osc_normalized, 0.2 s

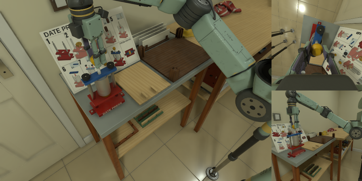R 728 224 251, 0 0 -100, 100 2 0, 35. Base. Camera 331 482 575, 44 -51 -74, -78 -62 -4

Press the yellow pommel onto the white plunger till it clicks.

[0.000, 0.002, 0.000, 0.000, 0.000, 0.000, 0.16, 0.000, 0.000, 0.000]
